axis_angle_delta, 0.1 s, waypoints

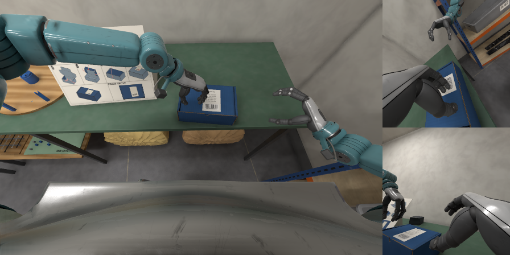R 400 -285 974, 42 78 -46, 75 -1 67, 73, tips 15 2 125, 21 90 125, 4 91 125. L 444 -6 949, 0 3 -100, -22 98 3, 37, tips 15 -21 124, 21 -73 125, 4 -73 125. Base. Head 0 63. Camera 123 0 1367, 45 0 -89, 0 -100 0

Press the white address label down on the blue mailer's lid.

right position: 0.0 0.1 0.0; rotation: 0.01 -0.06 -1.00 0.6; gripper: 7.2; thumb: 0.0 0.0 0.0; index: 0.0 -0.1 0.0; middle: 0.0 0.0 0.0
left position: -1.6 6.3 2.7; rotation: 0.45 0.87 -0.23 0.4; gripper: 3.8; thumb: 0.0 0.0 0.0; index: 0.0 0.0 0.0; middle: 0.0 0.0 0.0
base: 0.0 0.0 0.0
head: 0.0 -0.1
